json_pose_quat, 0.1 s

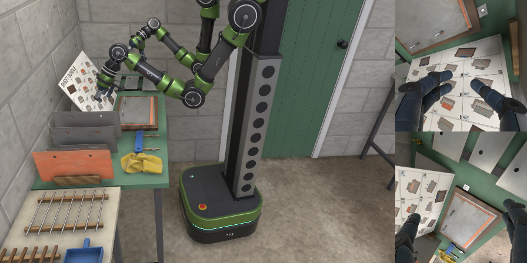R 468 -320 989, 31 24 -92, -86 -33 -38, 126, tips 0 -75 145, 12 74 146, -12 74 147. L 623 29 977, 21 -45 -87, 61 76 -25, 28, tips 0 23 145, 12 -22 147, -12 -21 147. Base. Camera 536 1246 1583, -24 -80 -56, -97 25 5
{"right": {"position": [0.468, -0.320, 0.989], "rotation": [0.189, -0.814, 0.545, -0.065], "gripper": 0.126, "thumb": [0.000, -0.075, 0.145], "index": [0.012, 0.074, 0.146], "middle": [-0.012, 0.074, 0.147]}, "left": {"position": [0.623, 0.029, 0.977], "rotation": [0.173, 0.295, 0.921, -0.189], "gripper": 0.028, "thumb": [0.000, 0.023, 0.145], "index": [0.012, -0.022, 0.147], "middle": [-0.012, -0.021, 0.147]}, "base": [0.000, 0.000, 0.000]}

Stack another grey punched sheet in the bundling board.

{"right": {"thumb": [0.000, -0.076, 0.145], "index": [0.012, 0.074, 0.147], "middle": [-0.012, 0.075, 0.146]}, "left": {"position": [0.638, 0.060, 0.992], "rotation": [0.223, 0.225, 0.938, -0.140], "thumb": [0.000, 0.024, 0.145], "index": [0.012, -0.022, 0.146], "middle": [-0.012, -0.022, 0.147]}}
